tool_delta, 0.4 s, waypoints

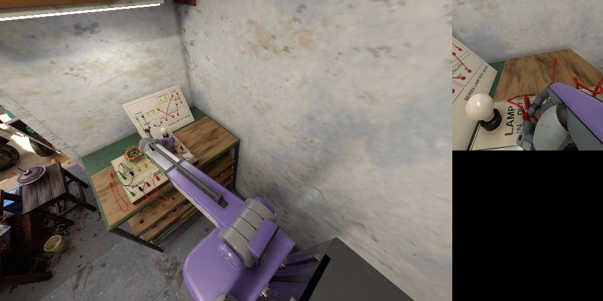R -401 746 714, -37 71 60, 91 16 37, 0, tips 18 38 104, 19 59 104, 7 32 69, -8 28 64, -17 31 56. Base. Head -42 50. Camera 1673, 0 76 65, 100 0 0

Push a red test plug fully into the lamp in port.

R499500502500500500500t500508496i501492495m500500501r500500499l501500501 B500500500
